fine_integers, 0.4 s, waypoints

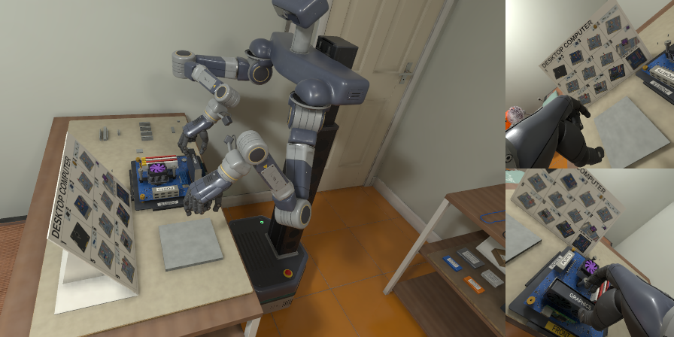R 390 24 155, -1 0 -100, 100 0 -1, 36, tips 15 21 124, 24 73 125, 6 72 125, -10 40 66, -21 39 60. L 434 349 180, 0 0 -100, -100 0 0, 40, tips 15 -9 124, 15 -84 126, 6 -44 74, -10 -40 66, -21 -39 60. Base. Camera 601 965 797, -35 -73 -58, -93 34 14
38966,2389,15530,-22170,-22206,128,3616,1489,2104,12446,2403,7251,12538,634,7190,12525,-967,4005,6573,-2123,3876,5951,43442,34920,18027,-22189,22230,-53,3953,1504,-937,12413,1517,-8428,12555,603,-4352,7442,-988,-4009,6626,-2093,-3930,5972,0,0,0

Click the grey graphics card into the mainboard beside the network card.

39143,1232,19611,-22169,-22203,131,3638,1465,2039,12493,2398,7242,12537,636,7183,12528,-976,4016,6544,-2063,3892,5889,43429,34916,18033,-22181,22223,-39,3973,1448,-917,12462,1496,-8481,12534,592,-4391,7390,-995,-4012,6555,-2128,-3935,5938,3,0,1
